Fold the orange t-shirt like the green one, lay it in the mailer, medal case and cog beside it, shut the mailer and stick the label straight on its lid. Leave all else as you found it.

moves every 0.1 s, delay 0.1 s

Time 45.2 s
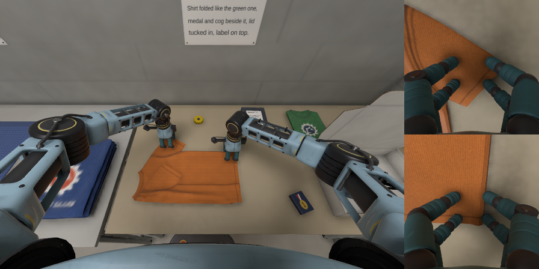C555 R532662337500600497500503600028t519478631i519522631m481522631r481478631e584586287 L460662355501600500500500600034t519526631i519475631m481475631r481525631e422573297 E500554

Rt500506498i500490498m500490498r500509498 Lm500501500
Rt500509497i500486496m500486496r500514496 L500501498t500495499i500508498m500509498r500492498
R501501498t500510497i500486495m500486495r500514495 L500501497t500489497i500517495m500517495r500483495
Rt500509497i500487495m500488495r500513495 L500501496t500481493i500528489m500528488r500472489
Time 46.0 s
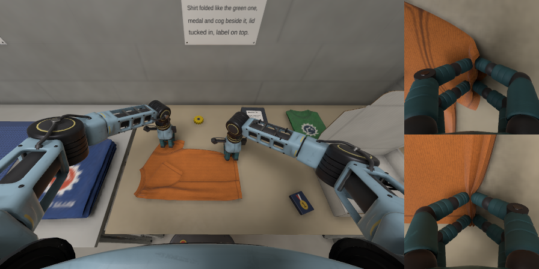C555 R532663336500600497500503600001t519490628i519508627m481509628r481492628e585586286 L460663353501600500500500600000t519511627i519494625m481492626r481509626e421573296 E500554

Rt500509496i500486494m500485493r500515493 L500499495t500486494i500519490m500522488r500478488
R500500496t500510496i500485493m500483492r500516492 L500499495t500484493i500521488m500524486r500475486
R500500496t500513494i500481490m500480489r500520489 L500500495i500522487m500526485r500474485
R500500496t500517492i500476486m500474485r500525485 L500500495t500483492i500523486m500526484r500473484
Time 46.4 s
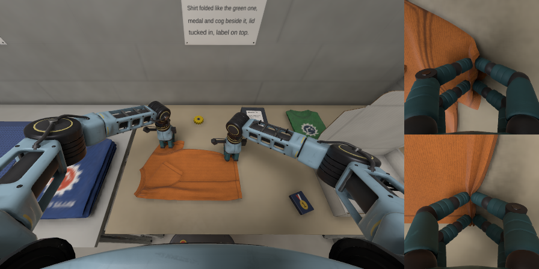C555 R532663335500600497500503600000t519491629i519507628m481508628r481492628e586586286 L460663352501600500500500600000t519510628i519494626m481492628r481509627e420572296 E500554

R500501495t500518491i500475484m500473483r500527483 L500500495t500482491i500524485m500527483r500473483
Rt500519490i500474483m500472482r500528482 L500499495m500528482r500472483
R500501496t500519489i500473482m500471481r500529481 L500499495
hold
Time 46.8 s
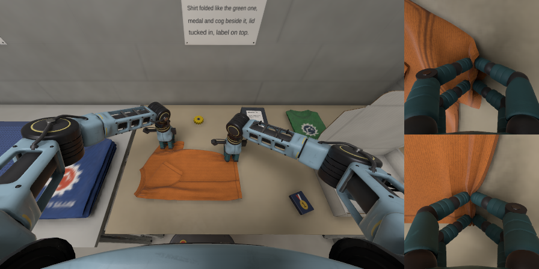C555 R532663335500600497500503600000t519491629i519507628m481508628r481492628e586586286 L460663351501600500501500600000t519510628i519494627m481492628r481509628e419572296 E500554

R501501497 Lr500472482
Lt500481491
L500500499
Li500525484
hold
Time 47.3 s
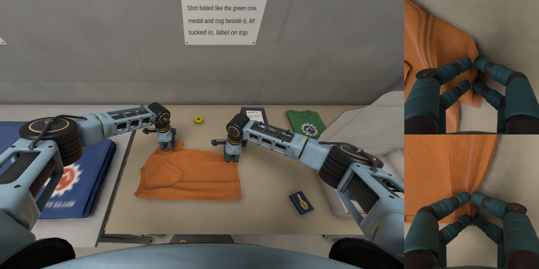C555 R532663334500600497500503600000t519491629i519507628m481508628r481492628e586586285 L460663351501600500501500600000t519510629i519494627m481492628r481508628e419572296 E500554

Lt500481490m500529481r500471482
hold
L500499499
R500499499 L500496498i500526483
R500498498501500500500 L500493498
R500496498502500500500 L500490497501500500500
R500495498503500500500 L500487496r500471481
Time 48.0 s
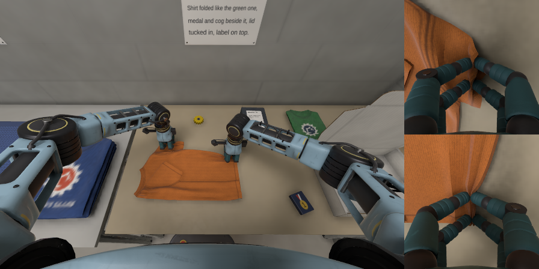C555 R532662334500600497500503600000t519491629i519507628m481508628r481492628e587586285 L460661350501600500500500600000t519510629i519494627m481492629r481508629e418571296 E500554

R500493498503500500500 L500485494502500500500
R500493498503500500500 L500484493502500500500
R500492497504500500500 L500483491502500500500
R500491497505500500500 L500482490502500500500
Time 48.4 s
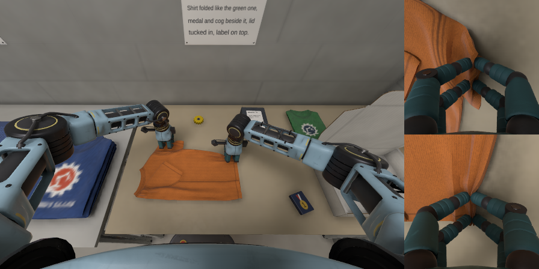C555 R532660334500600501500499600000t519491629i519507628m481508628r481492628e589586284 L460657349500600502500498600000t519510629i519494627m481492629r481508629e414569295 E500554

R500490496505500500500 L500479487503500500500
R500490494505500500500 L500477483504500500500
R500490492505500500500 L500477478505500500500
R500490490506500500500 L500478474506500500500e477484490
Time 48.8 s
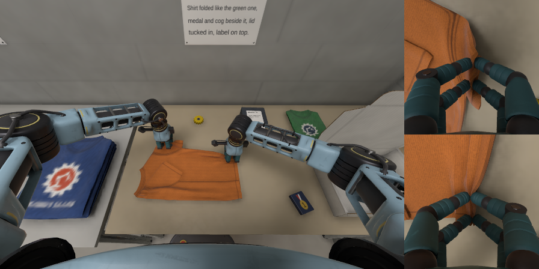C555 R532657332500600506500494600000t519491629i519507628m481508628r481493628e592585283 L460650344500600507500493600000t519510629i519494627m481492629r481508629e408565293 E500554

R500491489507500500500 L500481469507500500500
R500493488508500500500 L500485466507500500500
R500495487508500500500 L500489463507500500500
R500496487508500500500 L500493461508500500500
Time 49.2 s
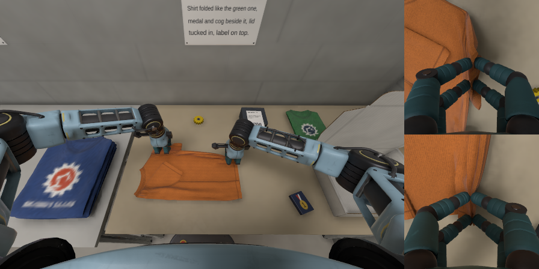C555 R532655329500599514500486599000t519491629i519507628m481508629r481493628e595585281 L460645335500599515501485599000t519510629i519494627m481492629r481508629e400561289 E500554

R500498487508500500500 L500499460508500500500
R500500487508500500500 L500505461508500500500
R500502487508500500500 L500511463507500500500
R500503487508500500500 L501514465507500500500
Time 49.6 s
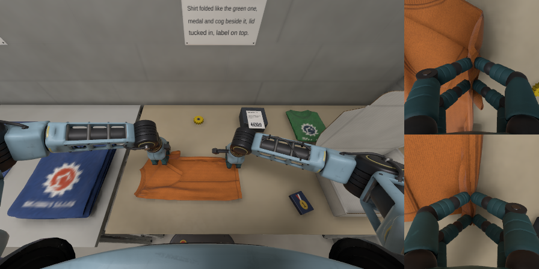C555 R532655326500597523500477597000t519491629i519507628m481508629r481493628e598585278 L460646324500597523500477597000t519510629i519494627m481492629r481508629e395562284 E500554

R500504489507500500500 L501515468506500500500e494509492
R500504490506500500500 L501516471505500500500e496509494
R500504491505500500500 L501516475504500500500e497509495
R500504492504500500500 L500515478504500500500e498510495
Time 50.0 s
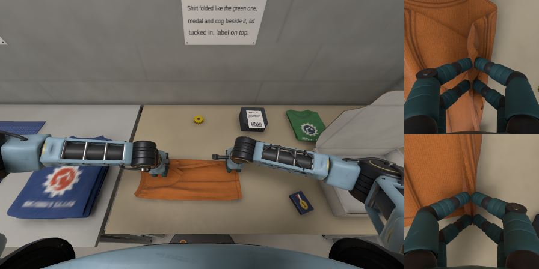C555 R532656323500596529500471596000t519491629i519507628m481508629r481493628e600586276 L460651315500596529500471596000t519510629i519494627m481492629r481509629e393565282 E500554

R501505493503500500500 L500514481e500510496
R501504493503500500500 L500514483503500500500e500510496
R500504494503500500500 L500513485503500500500e499509496
R500503495503500500500 L501512487503500499500e501508497
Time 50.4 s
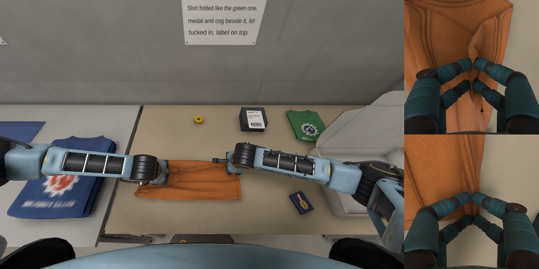C555 R532657321500595532501468595000t519491629i519507628m481508629r481493628e601587274 L460655310500595532500468595000t519510629i519494627m481492629r481509629e393568281 E500554

L501508491
R500501497
hold
hold
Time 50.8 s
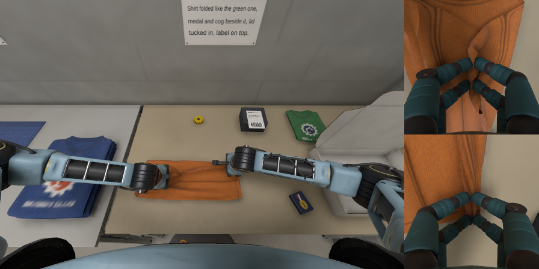C555 R532658321500594534501466594000t519491629i519507628m481508629r481493628e601587274 L460657308501594534500466594000t519510629i519494627m481492629r481509629e393569280 E500554

R500500499
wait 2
R500500498 L500500498
R500501496 L500500497
R500501494 L500501496
R500502492 L500501495
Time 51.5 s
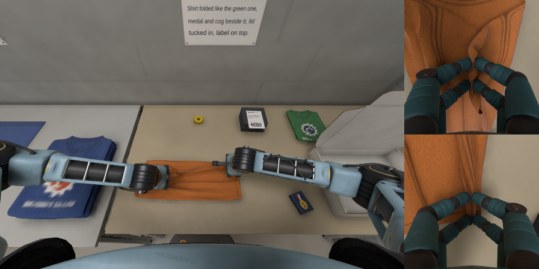C555 R532659320500594534501466594000t519491629i519507628m481508629r481493628e601588273 L460658307501594534500466594000t519510629i519494627m481492629r481509629e393569280 E500554

R500502492 L500502495
R500502492t500517491i500476485m500474484r500525484 L500501495t500483491i500523486m500527483r500473483
R501501493497500500500t500513494i500481489m500479488r500520489 L500501495497500501500t500486494i500519490m500522488r500478488
R501499493494500500500t500511495i500483491m500481490r500518491e500496505 L500500494494500501500t500487494i500517491m500520489r500480489
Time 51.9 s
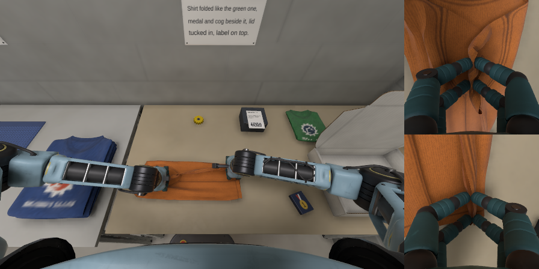C555 R532659318500594534500466594000t519491629i519507628m481508629r481493628e601588273 L460658306501594533500467594000t519510629i519494627m481492629r481509629e393570280 E500554

R501499494491500500500t500507497i500489495m500487494r500512494 L500499494491500500500t500492497i500511495m500514493r500486493
R500498494489500500500t500497501i500502501m500501500r500498500 L500498493489500500500t500502500i500497501m500499499r500500499
R500499493488500500500t500489502i500513503m500512502r500487502 L500498493489500500500t500511502i500486503m500488502r500511502
R500498493488500500500i500513503r500487503 L500498493488500500500i500486503m500487502r500512502
